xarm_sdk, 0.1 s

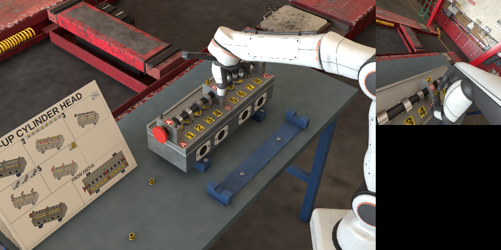R 454 -413 187, -1 0 -100, -12 -99 1, 7, tips 25 45 154, 25 83 156, 9 63 98, -14 59 87, -31 57 79. Base. Camera 478 805 1178, 5 -73 -68, -100 -7 0
arm.set_servo_cartesian([453.7, -413.4, 186.8, 179.7, 0.5, -6.6])
arm.set_gripper_position(43)
arm.move_thumb(25.5, 44.9, 154.4)
arm.move_index(25.4, 83.3, 156.4)
arm.move_middle(9.4, 62.8, 98.5)
arm.move_ring(-13.7, 59.3, 87.5)
arm.move_little(-30.7, 57.0, 78.9)
base.move(0.0, 0.0, 0.0)

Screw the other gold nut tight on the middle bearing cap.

arm.set_servo_cartesian([453.6, -413.4, 187.1, 179.6, 0.5, -6.6])
arm.set_gripper_position(32)
arm.move_thumb(14.5, 46.9, 154.4)
arm.move_index(35.4, 81.3, 156.4)
arm.move_middle(9.4, 62.7, 97.9)
arm.move_ring(-13.8, 59.3, 87.7)
arm.move_little(-29.8, 57.1, 78.1)
base.move(0.1, -0.1, 0.0)
